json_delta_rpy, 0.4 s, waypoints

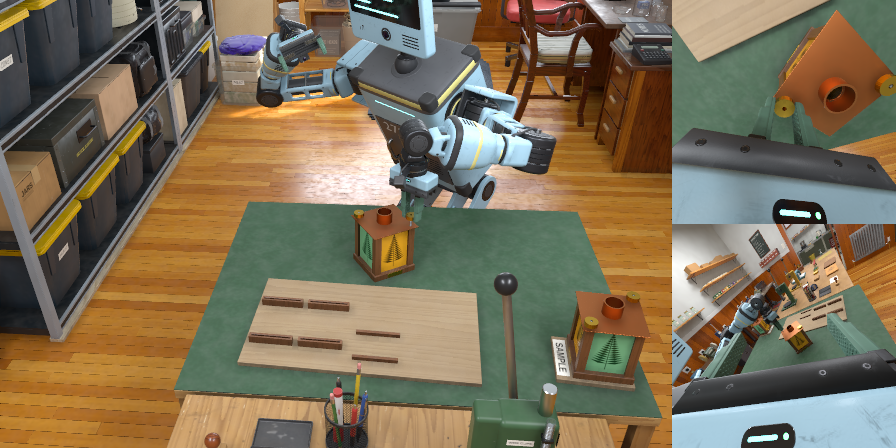R 406 -139 415, 48 87 -7, 81 -47 -35, 110. L 499 388 168, 0 0 -100, 12 -99 0, 24. Base. Camera 1524 1306 1028, -54 -64 -54, -75 66 -2

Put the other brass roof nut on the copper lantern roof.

{"right": {"position": {"x": -0.1, "y": -0.1, "z": 0.1}}, "left": {"position": {"x": -0.1, "y": -0.1, "z": -3.6}, "rotation": {"roll": 0.0, "pitch": -0.1, "yaw": 0.0}, "grip": 0.00}, "base": {"forward": 0.0, "left": -0.1, "turn_left": 0.0}}
